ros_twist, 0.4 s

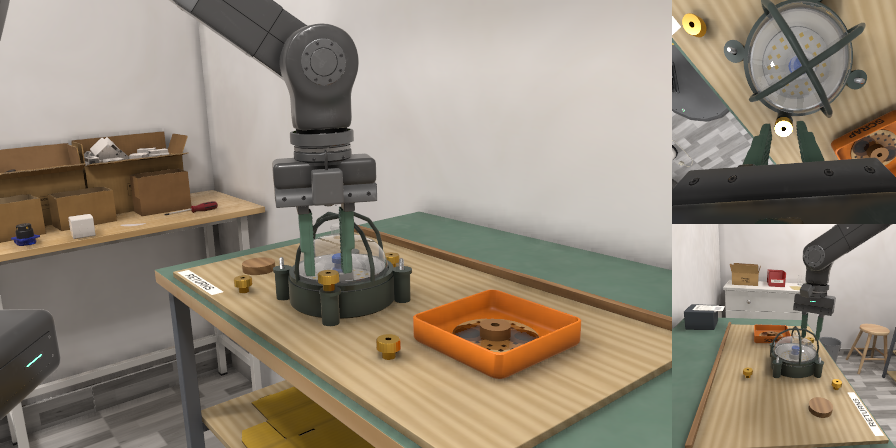R 543 67 83, 0 0 -100, 98 20 0, 31. Camera 616 -608 298, -9 97 -24, 100 8 -5

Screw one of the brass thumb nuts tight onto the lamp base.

twist: {linear: {x: 0.000, y: 0.000, z: -0.011}, angular: {x: 0.01, y: -0.01, z: 0.60}}
gripper: {position: 0.000}
